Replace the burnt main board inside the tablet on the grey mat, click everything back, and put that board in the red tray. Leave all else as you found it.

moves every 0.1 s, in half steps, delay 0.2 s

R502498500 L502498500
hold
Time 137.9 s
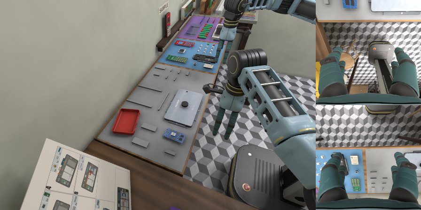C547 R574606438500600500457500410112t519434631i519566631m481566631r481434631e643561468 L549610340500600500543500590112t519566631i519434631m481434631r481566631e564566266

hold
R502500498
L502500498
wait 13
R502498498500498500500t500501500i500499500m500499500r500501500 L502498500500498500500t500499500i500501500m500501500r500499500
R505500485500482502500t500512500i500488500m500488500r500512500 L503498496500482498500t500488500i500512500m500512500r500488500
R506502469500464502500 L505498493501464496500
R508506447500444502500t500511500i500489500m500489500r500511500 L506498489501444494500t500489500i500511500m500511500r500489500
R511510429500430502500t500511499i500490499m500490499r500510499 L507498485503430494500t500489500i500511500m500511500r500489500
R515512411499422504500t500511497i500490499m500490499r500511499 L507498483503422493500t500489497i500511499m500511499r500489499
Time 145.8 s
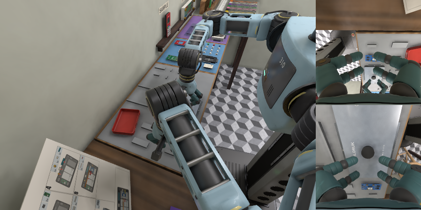C547 R520632380498600495591500458038t519473611i519527612m481527612r481473611e558574449 L501609317506599512409500542015t519516608i519484608m481484608r481516608e532566243

Li500499502m500499502r500501502
hold
hold
R502510502
R502518502
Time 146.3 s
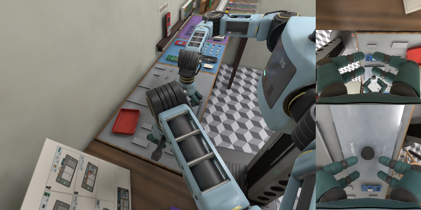C547 R520633380498600495591500458038t519473611i519527612m481527612r481473611e558574449 L501609317506599512409500542015t519516609i519484609m481484609r481515609e532566243

R502526502
R502526502
R502524500
R502518500
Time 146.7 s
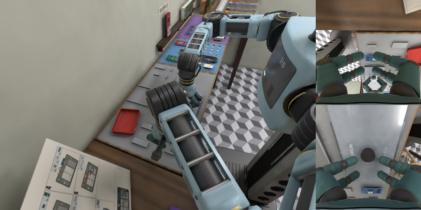C547 R520636380498600495591500458038t519473611i519527612m481527612r481473611e558575449 L501609317506599512409500542015t519516609i519484609m481484609r481515609e532566243

R502514500
R502510500t500502498i500497498m500497498r500502498
R502508500t500506497i500491496m500491496r500509496
R502508500t500502498i500498498m500498498r500503498
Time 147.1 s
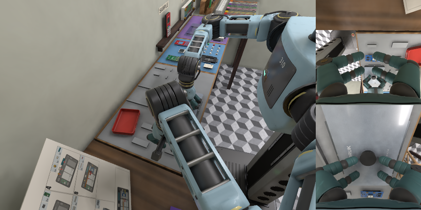C547 R520639380498600495591500458037t519473611i519527611m481527611r481473611e558577449 L501609317506599512409500542015t519516609i519484609m481484609r481515609e532566243

R502508502
R504508503t500501500i500501500m500501500r500499500
Ri500499500m500499500
hold
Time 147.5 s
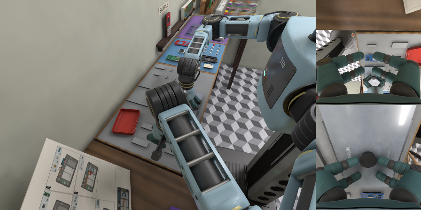C547 R520640380498600495591500458032t519476609i519524609m481524609r481477609e558577449 L501609317506599512409500542015t519516609i519484609m481484609r481515609e532566243

Rt500503499i500495498m500495498r500505498
Rt500510494i500485491m500486491r500515491
Rt500516488i500478482m500478482r500523482
R502500500t500517486i500476478m500479480r500521480
Rt500514490i500480484m500490494r500509494
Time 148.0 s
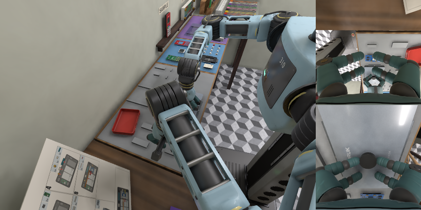C547 R520641380498600496591500458026t519479608i519520608m481515605r481485605e558577449 L501609317506599512409500542015t519516609i519484609m481484609r481515609e532566243

Rt500514492i500481487m500497499r500503499
Rt500511495i500485492m500501503r500499503
Rt500510496i500487493m500503503r500497503
Rt500511495i500485492m500501501r500499501
Rt500513492i500482488m500497497r500503497
Rt500514491i500479485m500494495r500506495
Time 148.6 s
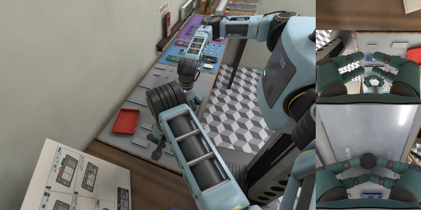C547 R520641380498600495591500458025t519480608i519520608m481507602r481494602e558577449 L501609317506599512409500542015t519516609i519484609m481484609r481515609e532566243

R502496498t500516488i500476481m500491492r500508493
R502490498t500518486i500475478m500491492r500509492
R502482498i500475477m500491492r500509492
R502476500r500509493
R502472498
Rt500518486
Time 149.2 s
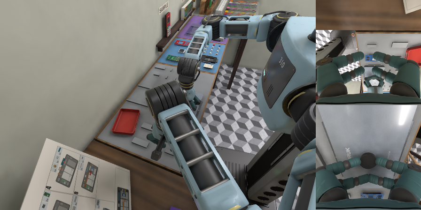C547 R520639380498600495591500458024t519480608i519520609m481505601r481495601e558577449 L501609317506599512409500542015t519516609i519484609m481484609r481515609e532566243

Rt500516489i500477481m500494496r500506496
Rt500513492i500480485m500497499r500502499
Rt500511494i500484489m500501501r500499501
Rt500509495i500486491m500502501r500497501
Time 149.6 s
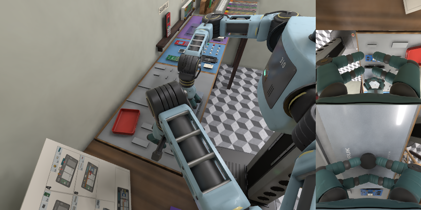C547 R520637380498600495591500458024t519480608i519520609m481506602r481495602e558576449 L501609317506599512409500542015t519516609i519484609m481484609r481515609e532566243

R500496502t500508496i500487492m500503501r500497502
R486492510t500507497i500489493m500504502r500496502
R466486520t500506497i500490494m500504502r500496502
R438484535t500506497i500491495m500504502r500496502
R414486547t500505498i500492496m500504502r500497502
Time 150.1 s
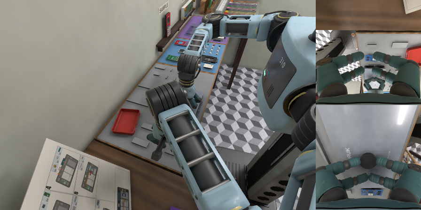C547 R519636380498600495591500458025t519479609i519521609m481509604r481491604e558575449 L501609317506599512409500542015t519516609i519484609m481484609r481515609e532566243

R394490557500500500500r500497502
R382492563
R376496566t500506497i500491495m500500499r500500499
R375500568m500499499r500501499
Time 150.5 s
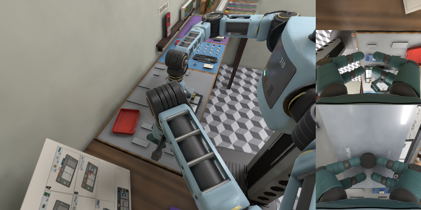C547 R505635387499600495591499458026t519479609i519521609m481513606r481487606e556574447 L501609317506599512409500542015t519516609i519484609m481484609r481515609e532566243

R380506567500500502500t500507496i500489494m500498499r500502498
R387510562t500508496i500489493m500497499r500503499
R407516552i500488492r500503498
R430522540i500488493m500498499r500502499
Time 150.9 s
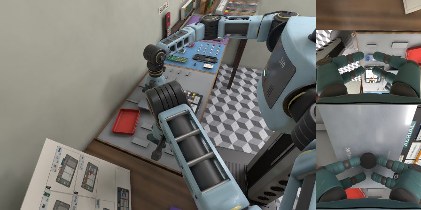C547 R485635398499600494591498458026t519479609i519521609m481512605r481488605e551574438 L501609317506599512409500542015t519516609i519484609m481484609r481515609e532566243

R459522525
R479520514
R495516507
Rt500506497i500491495
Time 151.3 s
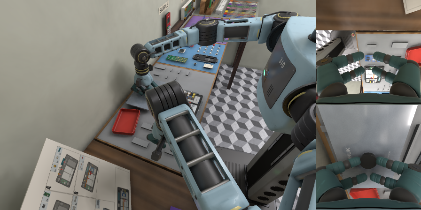C547 R474638404499600494591498458025t519479609i519521609m481510604r481490604e548575429 L501609317506599512409500542015t519516609i519484609m481484609r481515609e532566243

Rt500502499i500497498
R502498500t500499500i500501500m500501500r500499500
R502494500t500497500i500503500m500503500r500497500
R502492500t500496501i500504501m500506501r500494501
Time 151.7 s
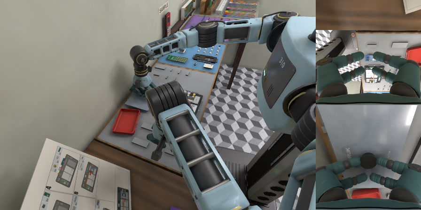C547 R473640404498600495591499458027t519479609i519522609m481510604r481490604e548576429 L501609317506599512409500542015t519516609i519484609m481484609r481515609e532566243

R504492501t500493504i500507504m500513506r500487506
R504494501t500495503i500505503m500513506r500487506
Rt500498501i500502501m500511505r500489505
Rm500506503r500493503
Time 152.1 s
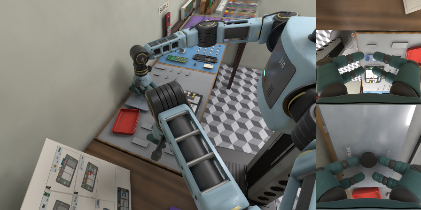C547 R473639404498600495591499458039t519472612i519528612m481520608r481480608e548576429 L501609317506599512409500542015t519516609i519484609m481484609r481515609e532566243

Rm500503502
Rm500502501
R504490501
R504476501
R512466500498492500500t500503498i500497498m500497498r500503498
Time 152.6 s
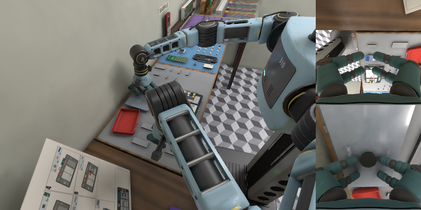C547 R473639404498600495591499458038t519473612i519527612m481527611r481473611e548575429 L501609317506599512409500542015t519516609i519484609m481484609r481515609e532566243

R524462500498476500500m500497498
R549466499496456499500t500503498i500497498r500503498
R576472496496440499500t500503499i500497499m500497499r500504499
R601478494496430497500t500504499i500497499m500496499
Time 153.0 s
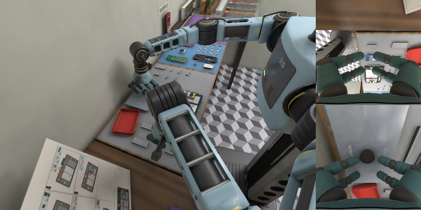C547 R475634404499600494593499464034t519475610i519525610m481525610r481475610e549573434 L501609317506599512409500542015t519516609i519484609m481484609r481515609e532566243

R620484492496424497500t500502499i500498499m500497499r500503499
R630488492494422497500t500504498i500494497m500494497r500506497
R636492491494422497500t500501499i500497499m500498499r500502499
R638496491494422497500t500504499i500494498m500495498r500505498
